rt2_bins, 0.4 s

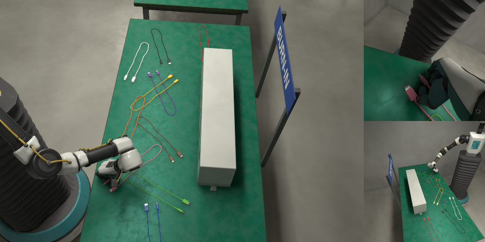R 175 -495 -5, -14 -4 -99, -28 96 0, 12, tips 18 28 106, 17 66 107, 6 44 74, -10 40 66, -21 39 60. Base. Camera -148 -1092 1344, 47 33 -82, 62 -79 3

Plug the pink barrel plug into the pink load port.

0 127 128 128 128 128 128 239 128 128 128 129 125 128 128 128 128 128 128 128 128 128 128 128 128 128
